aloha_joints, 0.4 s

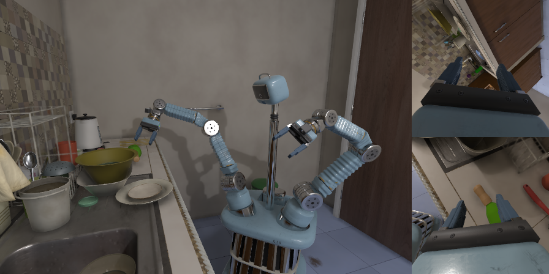R joints 16 -1 -34 57 22 85 100, 378 -587 970, 68 3 -74, 35 -90 28, 69. L joints -59 -28 -12 108 -24 51 50, 361 114 1012, 69 -58 -44, 20 73 -65, 78. Torso joints 250. Camera 1231 237 1221, -86 -46 -20, -47 88 -1
[-1.027, -0.496, -0.205, 1.882, -0.415, 0.882, 0.876, 0.83, 0.287, -0.020, -0.601, 0.987, 0.388, 1.477, 1.746, 0.73, 0.250]

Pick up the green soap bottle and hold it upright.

[-1.027, -0.496, -0.205, 1.882, -0.415, 0.882, 0.876, 0.83, 0.226, 0.098, -0.569, 0.767, -0.006, 1.621, 1.680, 0.87, 0.250]
